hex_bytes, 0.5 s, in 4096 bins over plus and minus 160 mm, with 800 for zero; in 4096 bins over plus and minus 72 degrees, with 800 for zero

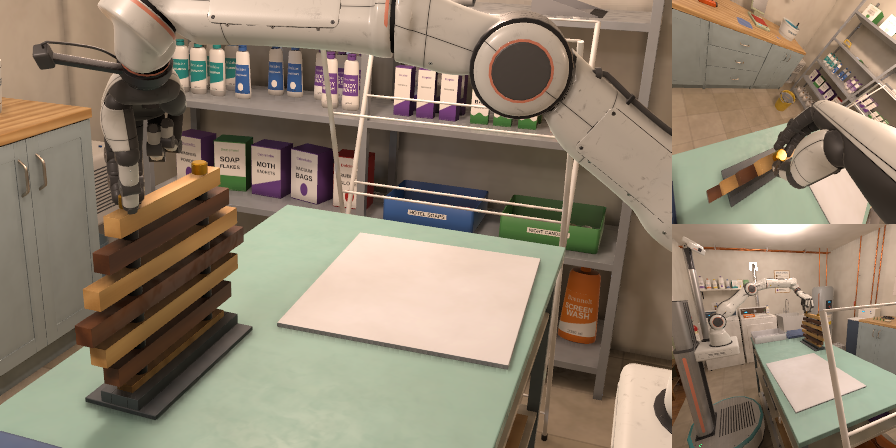R -272 353 1060, -2 100 -1, -29 0 96, 16, tips 20 48 176, 34 85 178, 9 85 177, -14 60 80, -31 59 72. Base. Camera 664, 1 34 94, 100 -2 0

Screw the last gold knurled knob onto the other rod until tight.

7F77FF7FF8067F7816FDB800800800800800800800800800800800800800800800800800800
